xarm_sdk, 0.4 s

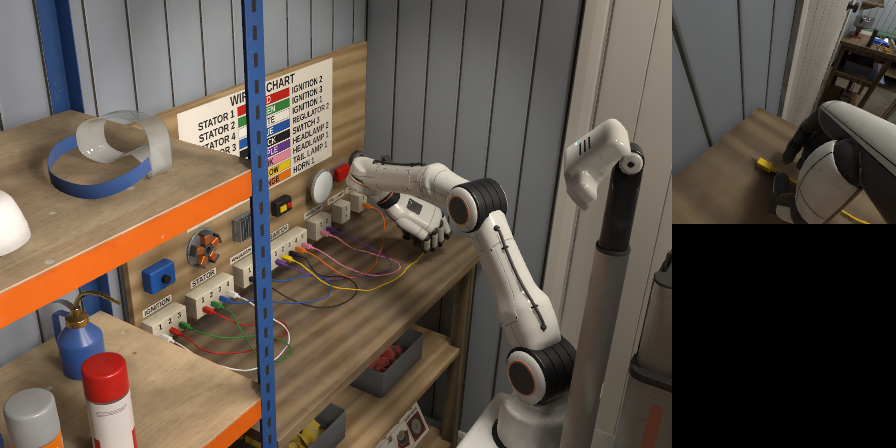R 543 -409 26, 9 -41 -91, -98 -21 0, 5, tips 24 47 155, 25 86 157, 9 61 106, -14 57 94, -31 55 85. Base. Camera -291 1284 1011, 50 -74 -45, -83 -56 1
arm.set_servo_cartesian([542.7, -409.2, 25.5, 179.9, -24.8, -77.7])
arm.set_gripper_position(31)
arm.move_thumb(24.1, 47.2, 154.6)
arm.move_index(25.1, 85.7, 156.6)
arm.move_middle(9.1, 61.5, 105.6)
arm.move_ring(-14.2, 57.3, 94.0)
arm.move_little(-30.6, 55.5, 84.7)
base.move(0.0, 0.0, 0.0)

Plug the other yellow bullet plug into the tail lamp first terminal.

arm.set_servo_cartesian([540.3, -433.1, 19.3, 179.9, -25.2, -76.8])
arm.set_gripper_position(33)
arm.move_thumb(23.8, 47.6, 154.9)
arm.move_index(24.9, 85.6, 156.6)
arm.move_middle(9.0, 61.5, 105.8)
arm.move_little(-30.3, 55.5, 84.8)
base.move(-0.1, 0.0, 0.0)
